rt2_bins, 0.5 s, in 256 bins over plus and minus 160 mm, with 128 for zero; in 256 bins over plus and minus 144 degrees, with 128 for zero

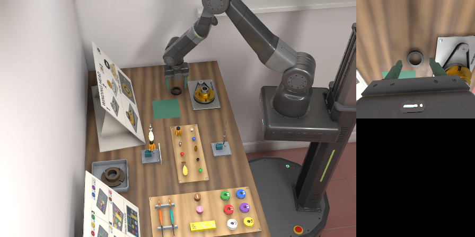R 549 -200 37, 0 0 -100, -97 -23 0, 74. Camera 466 1254 1341, 4 -69 -72, -100 -5 0

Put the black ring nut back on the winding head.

0 129 129 111 128 128 128 84
